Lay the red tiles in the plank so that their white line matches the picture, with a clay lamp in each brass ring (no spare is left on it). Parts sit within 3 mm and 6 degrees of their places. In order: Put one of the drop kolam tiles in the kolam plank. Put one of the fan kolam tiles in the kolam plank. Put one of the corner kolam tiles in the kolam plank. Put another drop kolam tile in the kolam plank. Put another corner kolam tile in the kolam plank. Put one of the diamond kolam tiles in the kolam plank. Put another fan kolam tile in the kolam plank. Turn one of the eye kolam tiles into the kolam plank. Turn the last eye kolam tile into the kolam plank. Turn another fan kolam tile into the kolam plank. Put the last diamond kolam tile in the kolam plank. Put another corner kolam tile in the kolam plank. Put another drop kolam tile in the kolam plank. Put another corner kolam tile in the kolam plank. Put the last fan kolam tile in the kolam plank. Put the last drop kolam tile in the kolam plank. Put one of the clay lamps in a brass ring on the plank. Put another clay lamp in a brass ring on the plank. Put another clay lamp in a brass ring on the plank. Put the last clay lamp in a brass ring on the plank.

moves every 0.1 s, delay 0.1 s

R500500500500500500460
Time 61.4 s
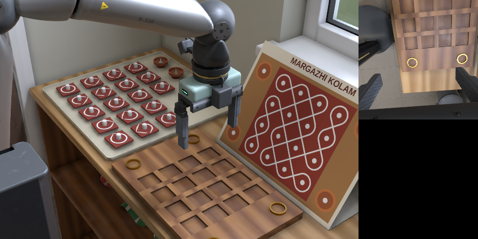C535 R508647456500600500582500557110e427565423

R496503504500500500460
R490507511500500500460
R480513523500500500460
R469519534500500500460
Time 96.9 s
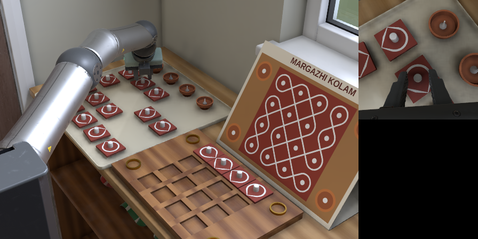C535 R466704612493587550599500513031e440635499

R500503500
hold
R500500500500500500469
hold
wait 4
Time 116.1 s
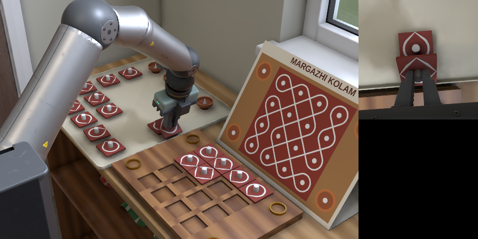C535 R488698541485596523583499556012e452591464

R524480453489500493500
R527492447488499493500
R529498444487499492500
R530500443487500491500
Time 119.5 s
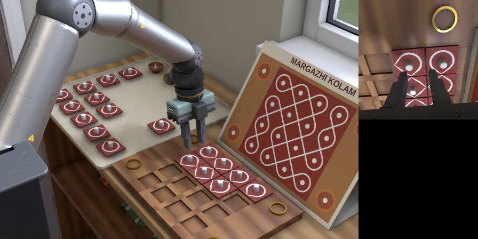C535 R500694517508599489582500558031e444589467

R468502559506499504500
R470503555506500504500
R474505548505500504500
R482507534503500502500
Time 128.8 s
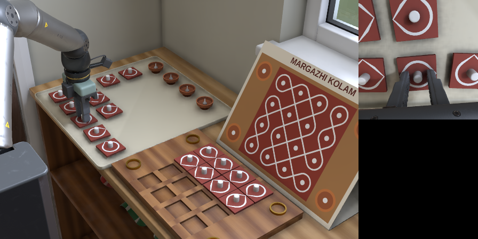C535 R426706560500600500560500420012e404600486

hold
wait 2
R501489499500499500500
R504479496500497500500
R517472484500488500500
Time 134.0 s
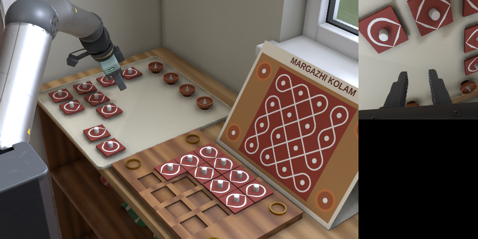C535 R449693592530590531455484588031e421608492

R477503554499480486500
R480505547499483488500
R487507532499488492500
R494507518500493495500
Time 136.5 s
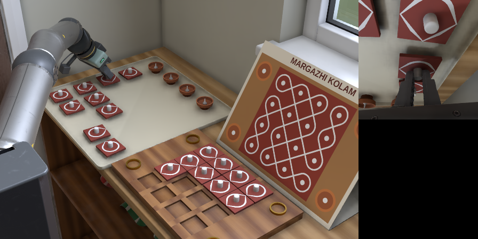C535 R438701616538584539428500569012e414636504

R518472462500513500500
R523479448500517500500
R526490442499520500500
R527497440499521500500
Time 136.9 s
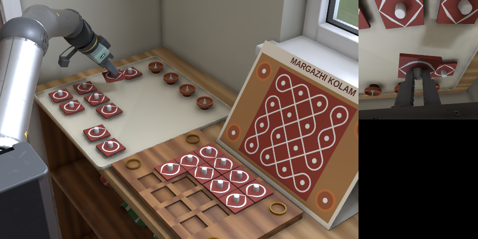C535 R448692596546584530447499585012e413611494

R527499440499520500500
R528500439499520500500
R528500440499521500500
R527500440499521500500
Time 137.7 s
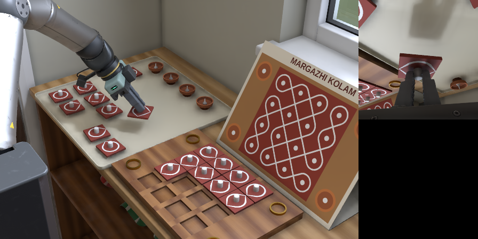C535 R472691542554584497506500600011e413589476

R528499440500521500500
R528500440500521500500
R527500440499520500500
R527500441499520500500
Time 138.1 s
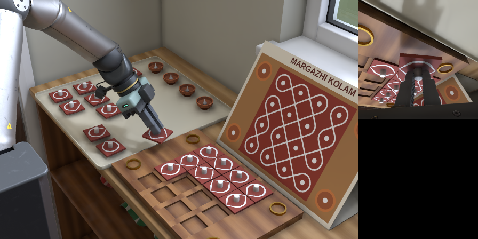C535 R484691516551584481536500593011e416583469

R527500442500520500500
R526502445500519500500
R522505452499516500500
R515508468499511500500
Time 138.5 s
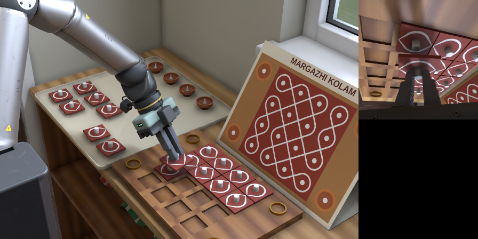C535 R495692492543584468560500580012e422581465

R508509482500506500500
R503505493500503500500
R501501498
hold
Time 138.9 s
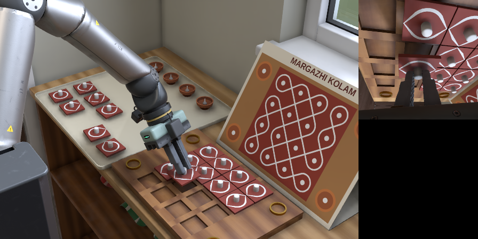C535 R497695487541584465565500576012e424582466

hold
R500508500500503499500
R500516499500505499500
R500515500499504500500
R500510500
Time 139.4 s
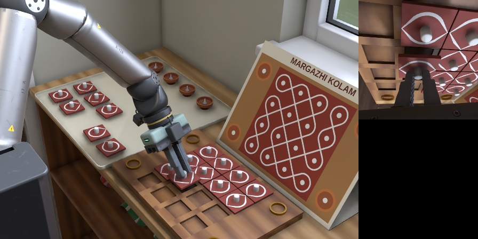C535 R497699486540584462569500573012e425585470

R500507500
R500505500501500500519
hold
R500501500500500500500
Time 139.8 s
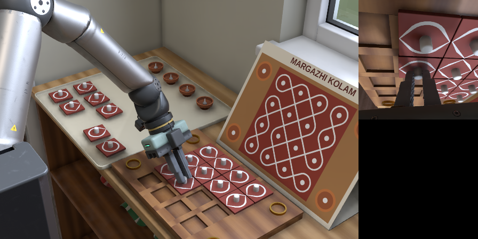C535 R497702486540584462569500572026e425586472

hold
hold
hold
R498491503
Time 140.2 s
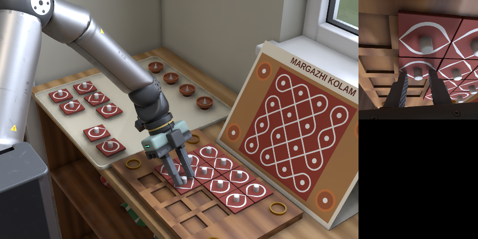C535 R497702486540584462569500572031e425586472

R494482509501500501500
R483481526503501503500
R472485543505501505500
R466492553507502505500
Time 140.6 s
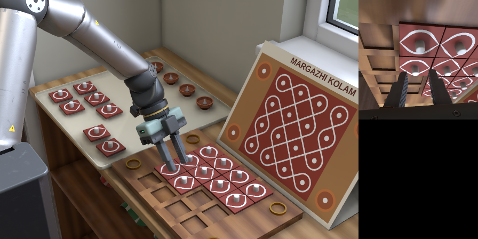C535 R490695498536587466570499571031e423583469

R464497555507502506500
R463501557507502506500
R463501557507502506500
R463501556508502507500
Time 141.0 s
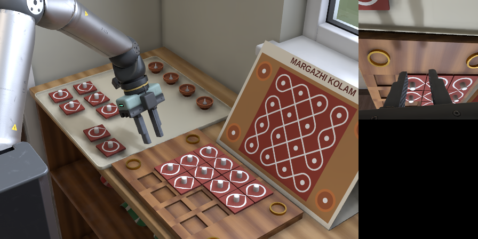C535 R474694523527593474572498569031e421587474

R463501556508503507500
R464501557507503507500
R463502557507502507500
R464502556507502506500
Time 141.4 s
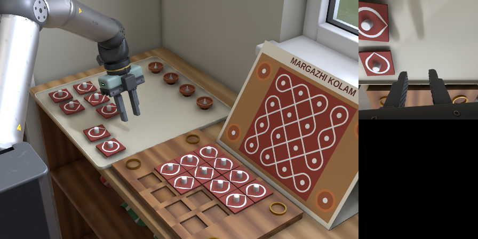C535 R458694548516597484575498566031e420595482

R464501556507502506500
R463501557508502507500
R464501556508502507500
R467503552507502506500
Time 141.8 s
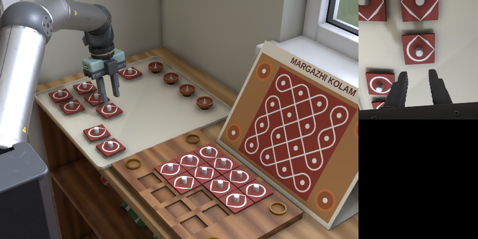C535 R441694573506600494577499563031e419609492

R471506546506502505500
R480508533504502504500
R489509519
R497505508502500501500
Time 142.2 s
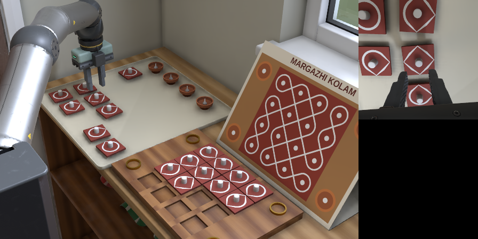C535 R432697588501600499579500561031e418624500

hold
hold
hold
R500510500
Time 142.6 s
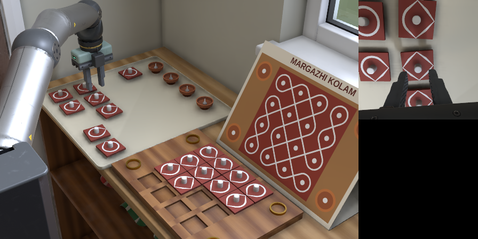C535 R432698588500600500579500561031e418624500

R500520499500501500500
R500521499
R501515500
R500509500
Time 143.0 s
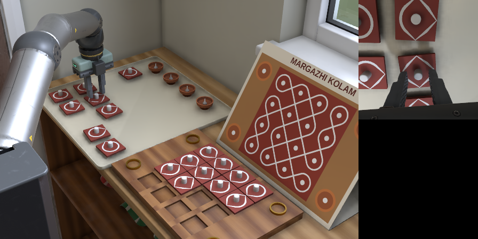C535 R432705588500600500579500561031e418626501

R500503500
hold
R500499500500500500469
R500500500
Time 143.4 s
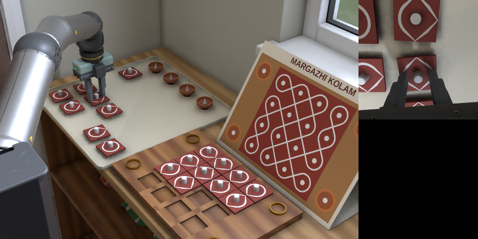C535 R432706588500600500579500561019e418626501

hold
hold
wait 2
R501490499
R504479495
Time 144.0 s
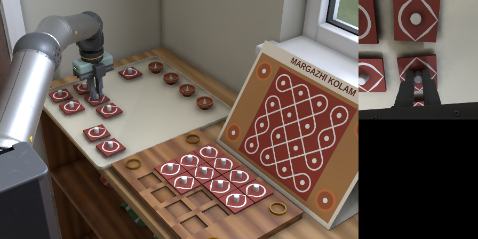C535 R432705588500600500579500561012e418625500

R514471480
R525471463e503448474
R533479450500501500500
R535490444499501500500
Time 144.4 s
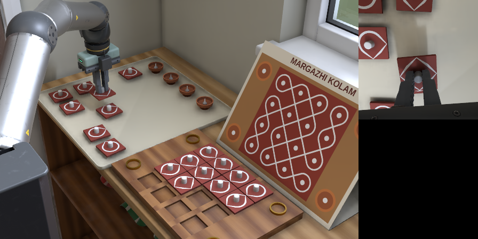C535 R442694573500600501580499560012e420605490

R537497443
R538499443
R538499442499501500500
R538498442
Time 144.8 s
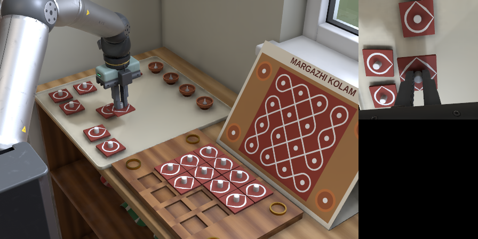C535 R458693548500600500580500559012e426590475

R537499443500501500500
R538499442
R538499442
R538499443499501500500
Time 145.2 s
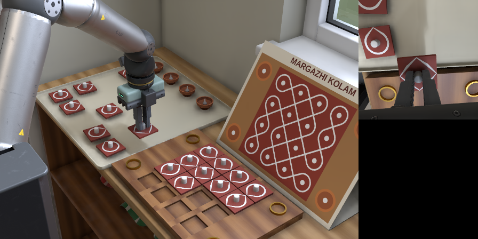C535 R475692522500600501581499559012e432581462

R538499443
R538499443
R537499443500501500500
R537499444
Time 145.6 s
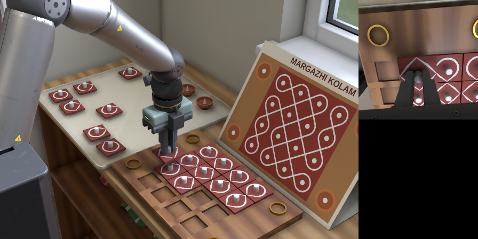C535 R491692497500600501582500558012e438576450

R535502447
R530505454499501500500
R521508468
R512509483
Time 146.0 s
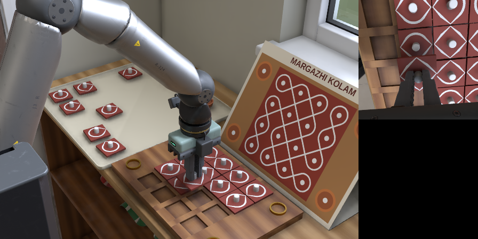C535 R504694477500600500582500557012e444576444

R505506493500500499500
hold
hold
hold
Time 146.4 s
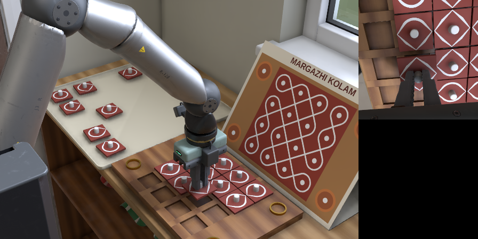C535 R505696475500600500582500557012e445576444

R500508500
R500516500500500501500
R500516500
R500511500
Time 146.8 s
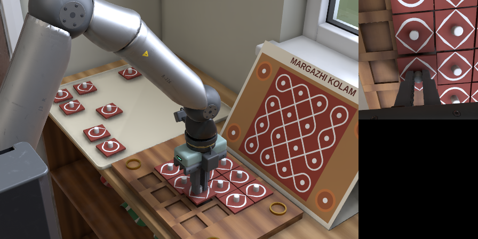C535 R505701475499600500582500557012e448578446

R500507500
R500505500500500500519
hold
hold
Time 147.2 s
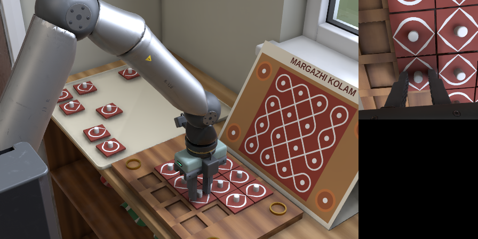C535 R505703475499600500582500557031e449579447

hold
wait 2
R499491502
R495481507
R485478523
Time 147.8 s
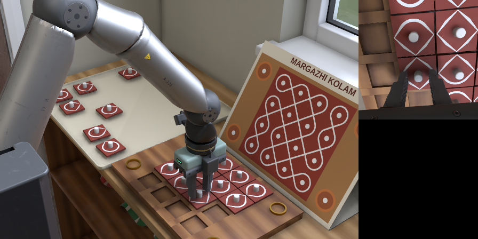C535 R504699476499600500582500557031e447577446

R475481539
R468488550500499500500
R465496553
R465500554500499500500
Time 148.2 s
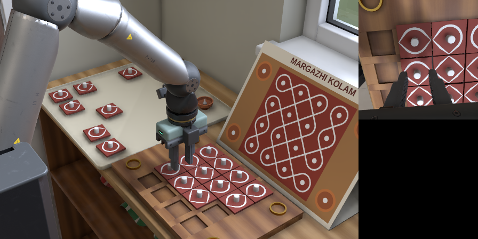C535 R492694496500600500582500557031e439577451

R464501555
R465501555500499500500
R465501555
R464501554501499500500
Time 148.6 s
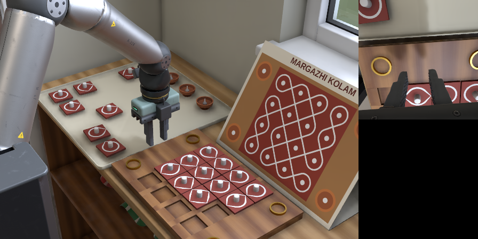C535 R476694521500600500581500558031e433581462

R465501554501499500500
R466500554500499500500
R465501555
R464501554501499500500e484523530
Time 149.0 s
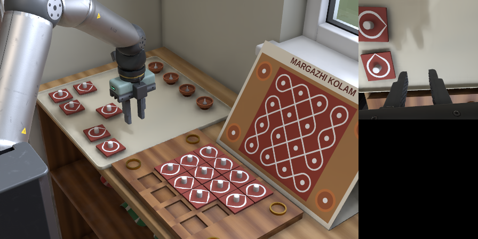C535 R460694545500600500580500560031e428589475

R465501553
R467503550500499500500
R472506544500499500500
R480507531
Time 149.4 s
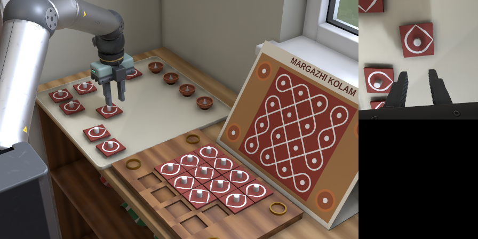C535 R446696567500600499580500561031e422602487

R489507517
R496504507
R499502502
hold
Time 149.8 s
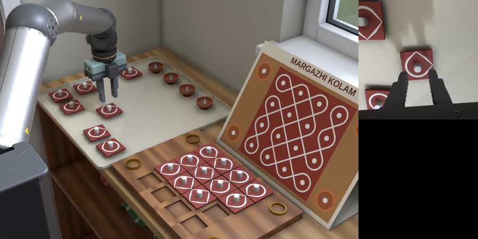C535 R443697572500600500579500561031e421606490

hold
R500510500
R500520499
R500521500
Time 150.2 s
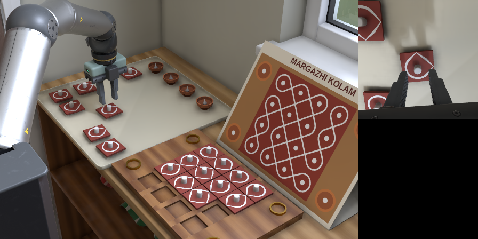C535 R443702572500600500579500561031e421608491

R500515500
R500508500
hold
hold
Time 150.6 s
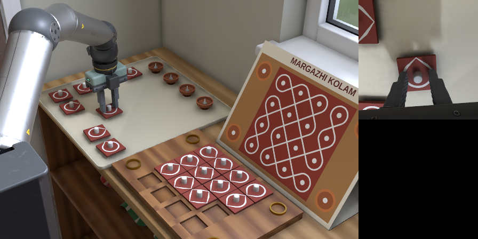C535 R443706572500600500579500561031e421609492

R500500500500499500469
hold
R500500500500500500500
hold
hold
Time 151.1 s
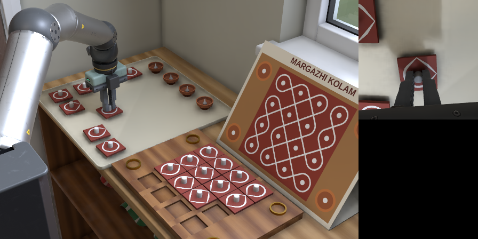C535 R443706572500600500579500561012e421609492

hold
R501490499
R503480495
R513472481
R523471465500501500500
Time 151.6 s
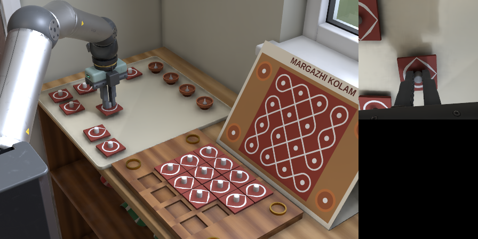C535 R444701570500600500579500561012e422603488

R531478453
R535490447
R536496445499501500500
R536498444
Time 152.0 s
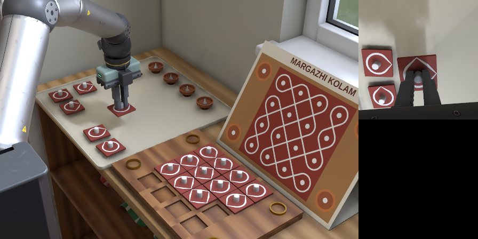C535 R458693548500600501580500560012e427589474

R536499444
R537499445
R537498445500501500500
R537499444
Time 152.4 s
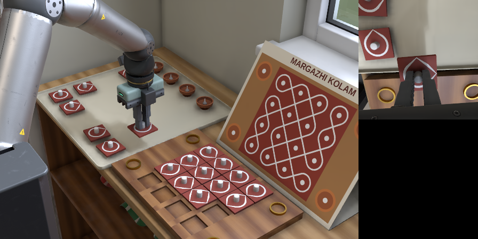C535 R474692524500600500580500560012e433580461

R536499444499501500500
R536499445499501500500
R537499445
R537499445500501500500
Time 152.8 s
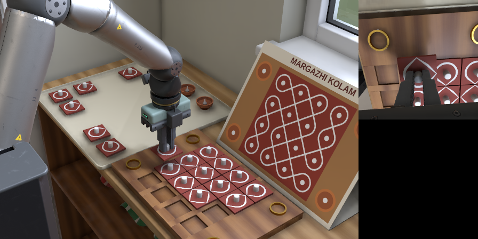C535 R490692499500600500581500559012e439576450

R536499445
R535499446
R534502449500501500500
R530505455
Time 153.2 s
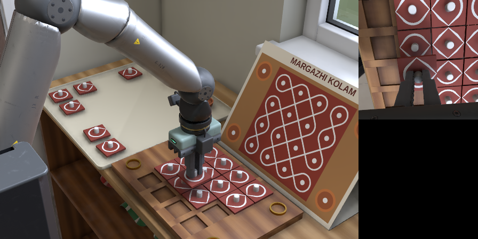C535 R506692475500600501582500558012e446575442

R520508469
R511509483
R504506494
hold
